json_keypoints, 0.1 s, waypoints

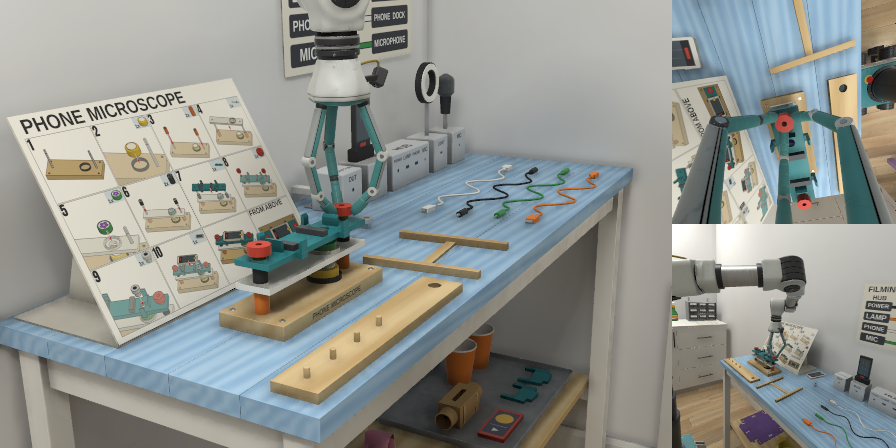R 546 -119 109, 0 0 -100, -72 69 0, 22, tips 0 -17 198, 16 10 199, -15 9 199. Base. Camera -41 847 412, 50 -82 -28, -85 -52 -3
{"arm": {"points": [545.8, -118.9, 229.1, 561.0, -133.4, 109.1, 530.2, -104.1, 109.2], "thumb": [0.0, -16.8, 198.3], "index": [15.5, 9.5, 198.7], "middle": [-15.5, 9.0, 198.7]}, "base": [0.0, 0.0, 0.000]}

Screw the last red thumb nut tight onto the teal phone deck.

{"arm": {"points": [545.4, -118.3, 229.0, 552.3, -138.8, 108.9, 538.1, -97.1, 109.1], "thumb": [0.0, 11.0, 187.4], "index": [-21.1, -10.1, 180.7], "middle": [20.5, -9.0, 180.7]}, "base": [0.2, 0.1, 0.000]}
